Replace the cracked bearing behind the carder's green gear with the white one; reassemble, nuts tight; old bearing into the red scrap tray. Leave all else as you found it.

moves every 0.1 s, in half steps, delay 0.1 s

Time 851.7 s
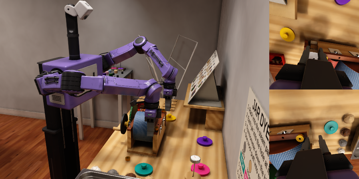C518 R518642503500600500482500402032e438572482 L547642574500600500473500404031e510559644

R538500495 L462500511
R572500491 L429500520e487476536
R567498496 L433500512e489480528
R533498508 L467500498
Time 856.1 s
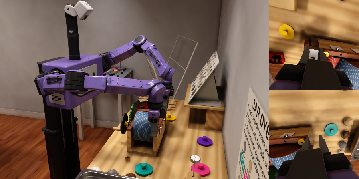C518 R523642502500600500482500402032e441573485 L542642575500600499473499404031e509557646

R493500511 L507500489
R475500510 L524498485
R475500510 L521498489
R484500508
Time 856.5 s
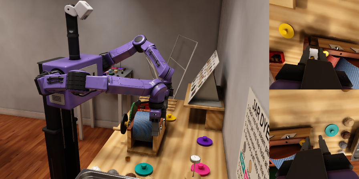C518 R522642503500600499482499402032e442573486 L543642574500600500472500404030e509557645

hold
L506500493
hold
hold
R492500500 L508498500
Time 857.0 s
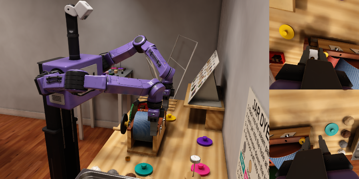C518 R521642503501600499482499402032e440572485 L543642574499600500472500404031e510557644

R491496494 L509494504
R511472488 L491470512e492486525
R535448490 L466448512500494500500e482470531
R540450528500496500500 L454450476500474500500e480464491
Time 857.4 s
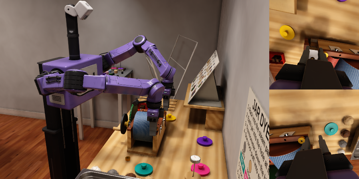C518 R521641502500600500482500402032e440572485 L544641574500600500472500404031e509557645

R528472569500492500500 L462472437500452500500e481472442
R512502569500490500500 L480502431500444500500e489486429
R503522540500492500500 L495522452500452500500e496500448
R499538512 L501536480500470500500
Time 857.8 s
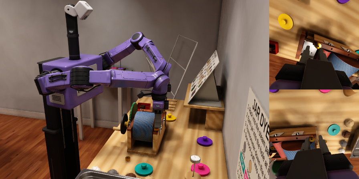C518 R527634510500600500486500401032e445571491 L537635567500600500495500400031e506552640

R499542506 L501540494
R499532504 L500532502
R500516502 L500518502
R500506498 L500508500
